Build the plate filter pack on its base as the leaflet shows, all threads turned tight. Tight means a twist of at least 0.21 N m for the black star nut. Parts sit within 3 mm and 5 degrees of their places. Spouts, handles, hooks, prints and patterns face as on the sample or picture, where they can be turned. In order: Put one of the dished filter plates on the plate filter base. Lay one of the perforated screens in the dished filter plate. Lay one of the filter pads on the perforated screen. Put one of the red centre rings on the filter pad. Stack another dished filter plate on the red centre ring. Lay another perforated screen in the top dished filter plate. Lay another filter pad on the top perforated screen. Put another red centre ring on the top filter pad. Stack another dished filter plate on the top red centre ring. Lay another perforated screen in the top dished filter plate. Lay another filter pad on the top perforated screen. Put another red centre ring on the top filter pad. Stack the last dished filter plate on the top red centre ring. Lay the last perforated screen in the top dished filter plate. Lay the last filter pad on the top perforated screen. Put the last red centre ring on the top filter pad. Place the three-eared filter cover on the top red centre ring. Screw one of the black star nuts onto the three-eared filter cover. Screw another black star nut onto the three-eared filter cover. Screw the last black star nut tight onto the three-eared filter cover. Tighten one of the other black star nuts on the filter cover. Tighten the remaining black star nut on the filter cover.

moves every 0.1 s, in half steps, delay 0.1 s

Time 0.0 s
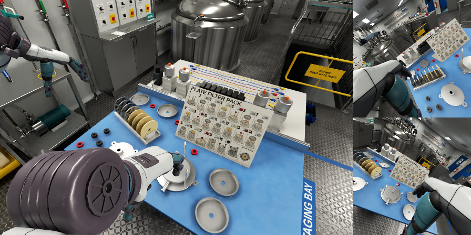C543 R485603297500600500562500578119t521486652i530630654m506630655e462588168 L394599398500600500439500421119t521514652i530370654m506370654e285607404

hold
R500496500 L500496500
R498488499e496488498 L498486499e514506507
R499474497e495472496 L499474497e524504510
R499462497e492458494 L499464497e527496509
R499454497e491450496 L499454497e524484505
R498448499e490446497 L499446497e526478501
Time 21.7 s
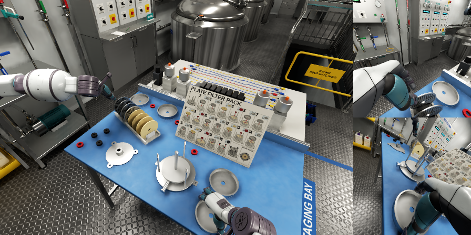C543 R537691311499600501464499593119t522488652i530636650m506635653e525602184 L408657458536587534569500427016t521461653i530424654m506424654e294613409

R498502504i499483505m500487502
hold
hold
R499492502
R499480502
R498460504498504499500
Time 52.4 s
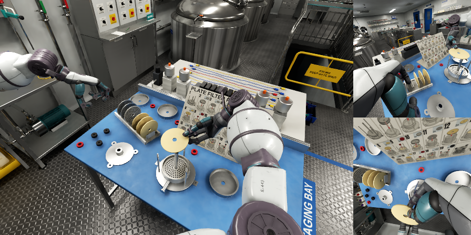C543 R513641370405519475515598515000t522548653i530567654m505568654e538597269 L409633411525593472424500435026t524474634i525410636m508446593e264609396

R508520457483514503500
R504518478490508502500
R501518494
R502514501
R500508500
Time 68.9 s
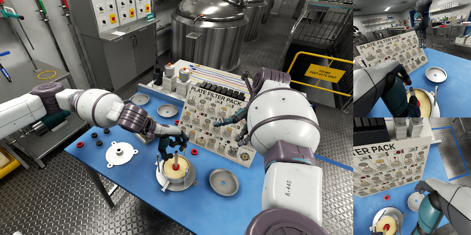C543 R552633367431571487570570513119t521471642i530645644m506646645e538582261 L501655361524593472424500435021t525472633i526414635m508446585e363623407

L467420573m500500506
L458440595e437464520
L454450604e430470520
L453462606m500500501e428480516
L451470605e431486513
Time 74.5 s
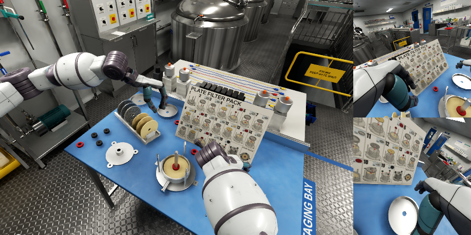C543 R554677346500600500594500535119t521471642i530646644m506646645e539597224 L481632406524593472424500435020t521464653i530424654m506424654e335610414

R504556500 Lt500493498i500504499m500502499
R503562499501500498500 Lt499500500i499500500m500499500
R502554501 Lt500500501i500498500m500499500
R500540500e502502510
R500520500e501498507
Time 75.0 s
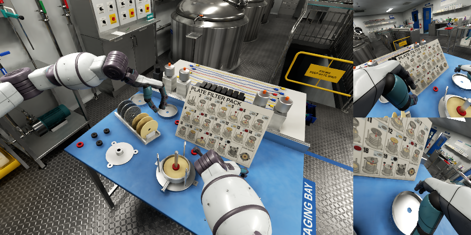C543 R555689346500600500594500535119t521471642i530646644m506646645e539600227 L481632406524593472424500435016t521461653i530424654m506424654e335610414

R498506499500500500500
hold
hold
hold
Rt500503502i500495503m500496502 L500500500
Rt500505503i500494504m500495503
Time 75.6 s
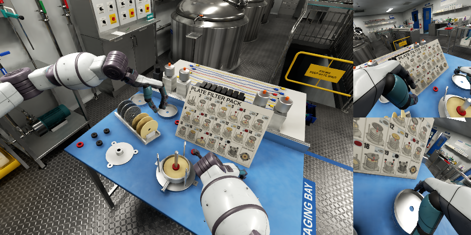C543 R555692346500600500594500535119t521471642i530646644m506646645e540600227 L481632406524593472424500435017t521461654i530423654m506423654e335610414

Ri500494504m500495504
Rt500503502i500495503m500496503
Ri500494503m500496503
Rt500502501i500499500m500495503
Rt500502502m500495503
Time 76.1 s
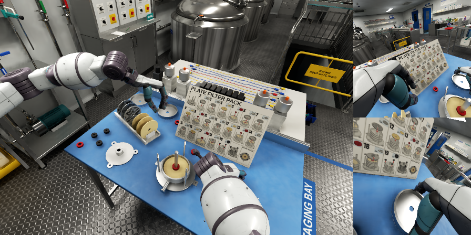C543 R555692346500600500594500535119t521476646i530639649m506639649e540600227 L481632406524593472424500435017t521461654i530423654m506423654e335610414

Rt500503502m500495503
Rt500504503m500494503
Rt500505503i500501500m500493503
Rt500505503m500498500
Rt501506503
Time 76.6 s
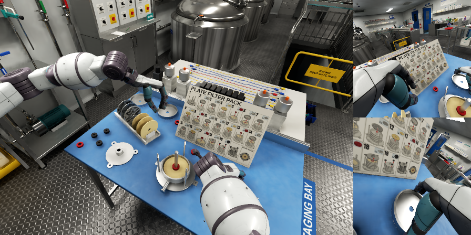C543 R555691346501600500594499535119t521480649i530639648m506636653e540600227 L481632406524593472424500435017t521461654i530423654m506423654e335610414

Rt501506503
Rt500507502
Rt500502501i500498501
Rt500511503i499492503m500494501
Rt500521505i499485505m500490502
Rt501530505i499482505m500487502
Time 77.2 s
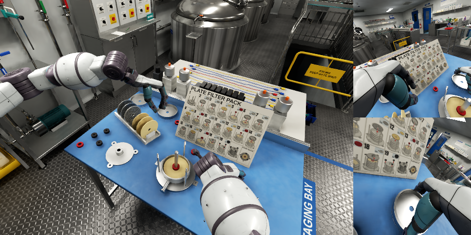C543 R555691346500600500594500535119t521487652i530638649m506636652e540600227 L481632406524593472424500435017t521461654i530423654m506423654e335610414

R502502501
R504504502
R505502503t500526505
hold
hold
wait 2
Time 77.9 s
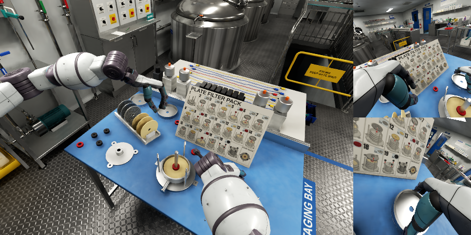C543 R555691347500600500594500535119t521487652i530636649m505634652e540600228 L481632406524593472424500435017t521461654i530423654m506423654e335610414

Rt500514504i500493503m500494501
Rt500500501i500499500m500499500
Rt500499500i500500499m500501500
Ri500500499m500501499
Rt500499499i500501499m500501499
Rm500501499
R500502500t500496497i500505497m500505497
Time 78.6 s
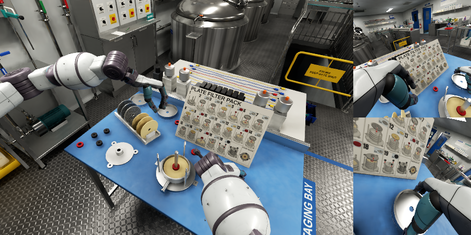C543 R555691347500600500594500535119t521484651i530638648m505636651e540600228 L481632406524593472424500435017t521461654i530423654m506423654e335610414

Rt500489493i500510494m500509494
Rt504485491i500511493m501509494
Rt502490493i500506495m501505496
Rt499496497i500502499
Rt498500500i500499501
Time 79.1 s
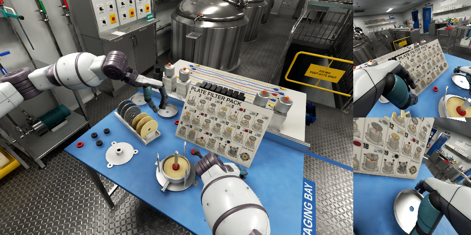C543 R555692347500600500594500535119t524470642i530649641m506646645e540600228 L481632406524593472424500435017t521461654i530423654m506423654e335610414

R496500498i500498502
R493500497i500497502
R491500496i500497502
hold
hold
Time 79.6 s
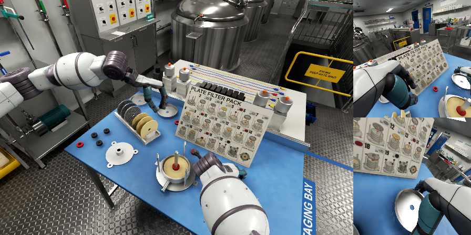C543 R554692346500600500594500535119t522470642i530646643m506646644e540600227 L481632406524593472424500435017t521461654i530423654m506423654e335610414

R500500500
hold
Rt500501500i500499501m500499501
Rt500504503i500496504m500495504
Rt500504503
Rt500504503i500499501m500495504
Rt500503501m500495503
Rt500503501m500499500
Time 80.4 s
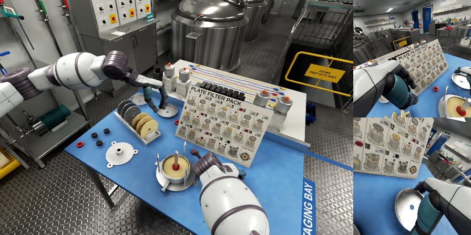C543 R554691346500600500594500535119t521474645i530644646m506642648e540600227 L481632406524593472424500435017t521461654i530423654m506423654e335610414

Rt500502501m500500499
Rt500502502i500499500
hold
Rt500503502
Rt500505502
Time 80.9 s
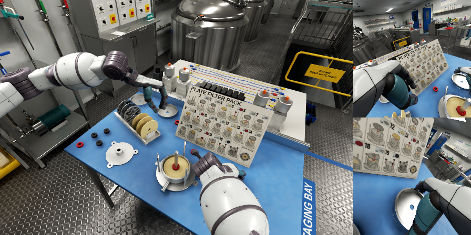C543 R554692346500600500594500535119t521478647i530644645m506642648e540600227 L481632406524593472424500435017t521461654i530423654m506423654e335610414

Rt500505503
Rt500504502
Rt500504502
Rt500506502
Rt500506502
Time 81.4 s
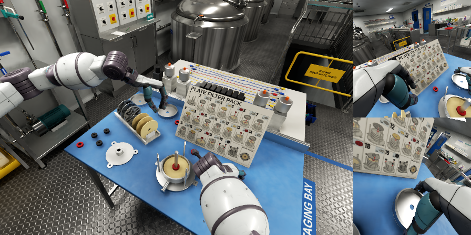C543 R554692346500600500594500535119t521483651i530644645m506642648e540600227 L481632406524593472424500435017t521461654i530423654m506423654e335610414

hold
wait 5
Rt501504501i500495502m500498501
Rt501514503i499490504m500495501
Rt501524504i499485505m500491501
Rt501525504i499485505m500492502
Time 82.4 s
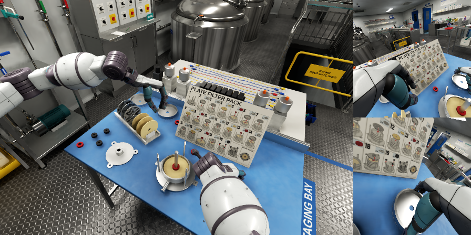C543 R554691346500600500594500535119t521490652i530639647m506639649e540600227 L481632406524593472424500435017t521461654i530423654m506423654e335610414

hold
R504502502
R506504501m500494501
hold
Rt500523503
R504504502
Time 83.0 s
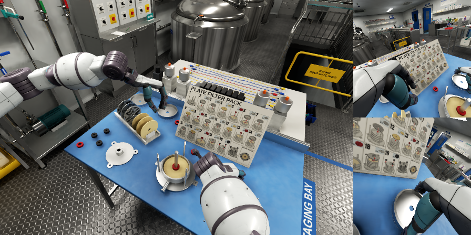C543 R554691346500600500594500535119t522492653i530638647m506637649e540600227 L480632406524593472424500435017t521461654i530423654m506423654e335610414

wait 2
R502494501
R502482501
R502462501501498498500
R497440501
R490412502501496498500
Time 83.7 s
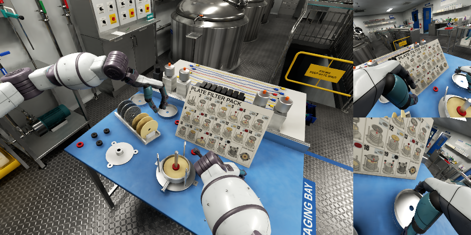C543 R554689346500600500594500535119t521493653i530639647m506637649e539599226 L481633406524593471424500435017t521461654i530423654m506423654e335610414

R483400503500494500500e496478485
R475394506500494500500e497472483
R468396507500494500500e497474492
R455400510500494500500e500478500
R447404512500494500500e498476508
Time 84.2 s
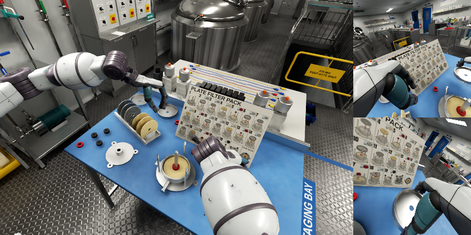C543 R550667347500600500592500539119t521493653i530639647m506637649e539595222 L481632406524593471424500435017t521461654i530423654m506423654e335610414

R433412514500494500500e500474518
R424420519500494500500e502472523
R414434521498492499500e503472535
R409444523498492499500e503472544
R404458524499494502500e502470550
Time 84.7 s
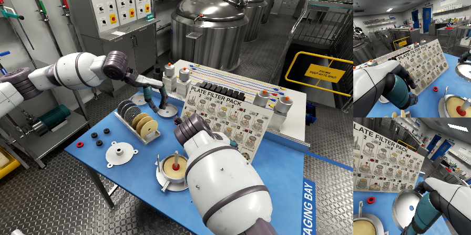C543 R533647351501600501590499544119t521493653i530639647m506638649e539589226 L481632406524593471424500435017t521461654i530423654m506423654e335610414

R401470525499494502500e503472559 Le497496501
R401484525500494500500e501474563
R404492524500494500500e501476563
R421506517e500482555
R438510514499496502500e498488546
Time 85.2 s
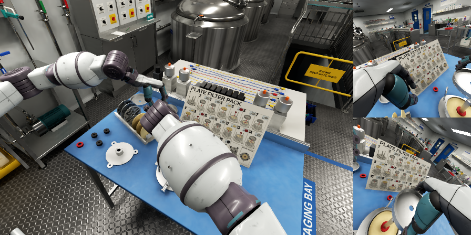C543 R509641356501600500587499549119t521493653i530639647m506638649e539582241 L481632406524593471424500435017t521461654i530423654m506423654e335609414

R462512510t499521503i500487504m501493501
R478514505500498500500
R493510501
R498510499
R501504498
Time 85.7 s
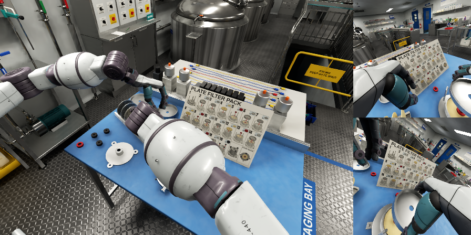C543 R500645359500600500586500551119t521493653i530639647m506638649e539581248 L481632406524593471424500435017t521461654i530423654m506423654e335610414

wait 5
R498494499
hold
hold
R498496499
R497500496
R497504496t501522503m500493501
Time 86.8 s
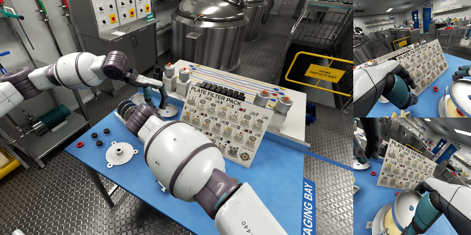C543 R500646359500600500586500551119t521493653i530639647m506638649e539582248 L481632406524593471424500435017t521461654i530423654m506423654e335610414

R497504496
R498504499
R498506499
R500506500
R500506500
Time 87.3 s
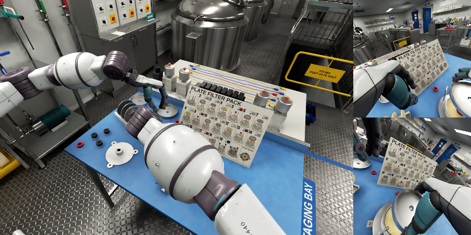C543 R499648358500600500586500551119t521493653i530639647m506638649e539583248 L481632406524593471424500435017t521461654i530423654m506423654e335610414

R500502500
hold
hold
R498510499
R498530499e503510504
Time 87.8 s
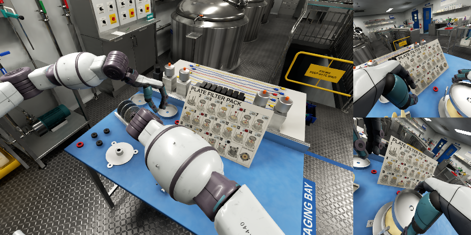C543 R500650358500600500586500551119t521493653i530639647m506638649e539584248 L481632406524593471424500435017t521461654i530423654m506423654e335610414

R499550497e502516505 Le498498499
R500560500e503520508
R499572497e503528508
R499562502e504522506
R499558497e503520508 Le500498500
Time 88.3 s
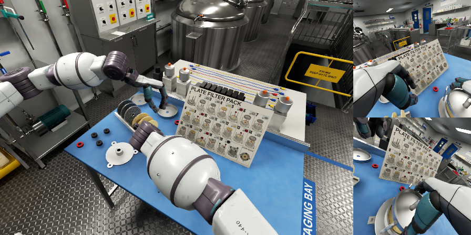C543 R500664358500600500586500551119t521493653i530639647m506638649e540588250 L481632406524593472424500435017t521461654i530423654m506423654e335610414

R497550496e501520507 Le500498500
R500532500e502514505 Le498496499
R498522499e500510504
Re500504500 Le500500500
hold
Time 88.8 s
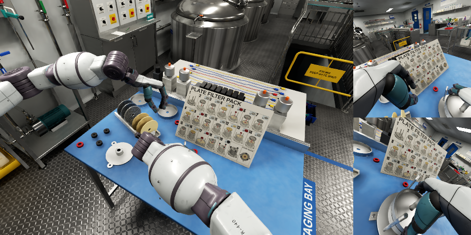C543 R500675358500600500586500551119t521493653i530639647m506638649e540593252 L481632406524593472424500435017t521461654i530423654m506423654e335609414

hold
hold
Rt502521503i499487504
R500502500t501510502i499493502m500496501 L496496503500496500500
R500500500t499500500i500500501m500500501 L489488508501490503500
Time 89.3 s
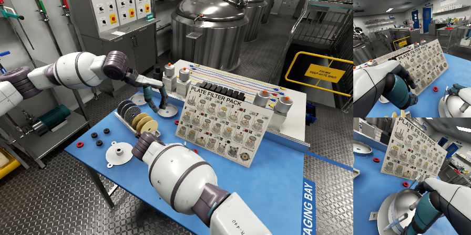C543 R499675358500600500586500551119t522493653i530639647m506638649e540593252 L481632406524593472424500435017t521461654i530423654m506423654e335609414

R498494499t499500500i500501500m500501500 L478486518502480505500
R498486499t499500499i500501499m500501499 L463488531500470509500
R498470499t500499499m500501498 L451498541499462511500
R498450499i500501498m500501498e500476491 L445506549501458512500
R498424499t500494497i500505496m500505496e498466486 L443518548501458512500e475484501
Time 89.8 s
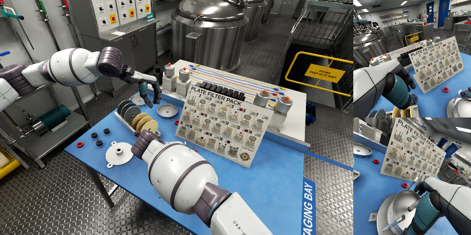C543 R499671358500600500586500551119t521491652i530641646m506639648e540592252 L473630413524594477441495419017t521461654i530423654m506423654e332606414

R500400500t498487494i500506496m500506497e497460483 L445524549503456512500
R505382503500496500500t498485493m500504498e496458476 L448520548503456512500e489480499
R515388501500486500500t499488495i500502500m500501501e494464466 L447530545502456514500
R536408504497476501500t499493497i500500501e498478444 L446534547500456513500
R561424512500466500500i500498502 L450526549501456512500
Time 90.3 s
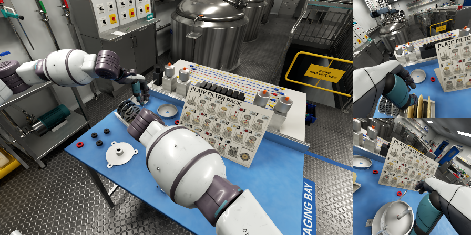C543 R501646358500600500583499556119t520475645i530647642m506645645e539583246 L459637426522597486476492403017t521461654i530423654m506423654e327603414

R581456512499460502500t501498499i500497502 L448536548500456513500
R592462516502456501500t502499499 L451528550502458514500
R595476515500456500500 L451530547502458514500
R595484515500456500500 L451534545502456514500e509498500
R595488515502456501500 L450532549502456514500e509496500
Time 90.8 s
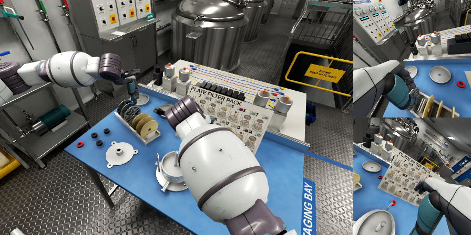C543 R521635362500600499558500581119t521472643i530644645m506645646e539585230 L445644438516599494513492401017t521461654i530423654m506423654e326603415

R597490516502458501500 L450532549500456513500e513500500
R597494516502458501500 L448532548500456513500e513494500
R594496517502458501500 L448530548500456513500e513470500
R580498514503464499500 L450528549500458513500e512450499
R557500510501474498500 L452522548501460512500e514442498
